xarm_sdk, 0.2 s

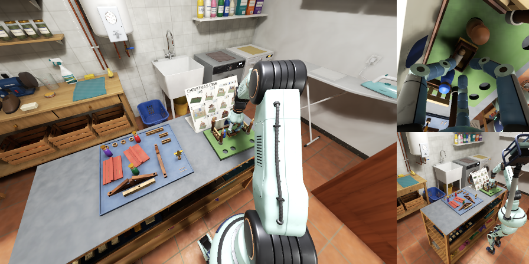R 455 -308 79, 0 0 -100, -99 10 0, 27, tips 0 -21 147, 18 11 146, -19 11 147. Base. Camera 41 171 684, 60 -33 -73, -48 -87 0
arm.set_servo_cartesian([454.6, -308.4, 78.5, -179.8, 0.1, -95.9])
arm.set_gripper_position(161)
arm.move_thumb(0.0, -21.3, 146.7)
arm.move_index(18.3, 10.7, 146.5)
arm.move_middle(-19.0, 10.7, 146.7)
base.move(0.0, 0.0, 0.0)

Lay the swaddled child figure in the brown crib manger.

arm.set_servo_cartesian([453.6, -307.9, 71.5, -180.4, -0.2, -95.4])
arm.set_gripper_position(159)
arm.move_thumb(0.0, -21.6, 146.7)
arm.move_index(18.5, 10.8, 146.5)
arm.move_middle(-19.1, 10.9, 146.7)
base.move(0.0, 0.1, 0.0)
